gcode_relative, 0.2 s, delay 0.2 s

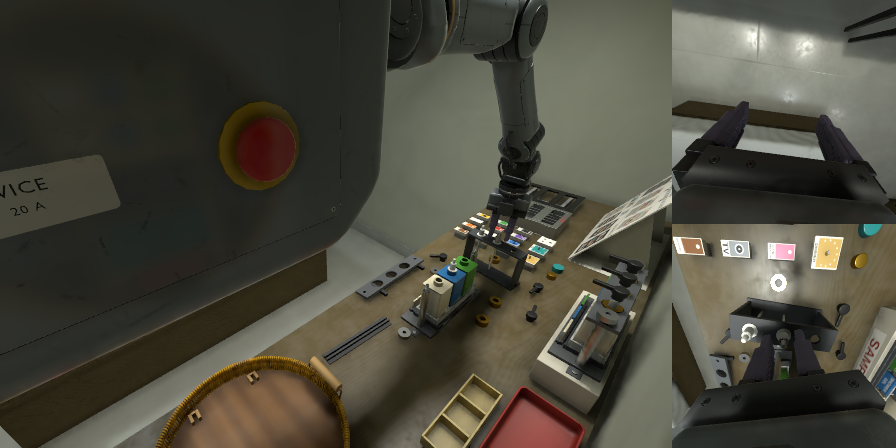R 50 -811 938, 0 1 -100, -96 -26 0, 30. L 505 -1 1053, 0 0 -100, 0 100 0, 94. Base. Camera -247 21 1423, 67 -54 -51, -64 -77 -1

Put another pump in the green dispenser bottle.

T1 G91 G1 X-0.5 Y0.4 Z-2.0
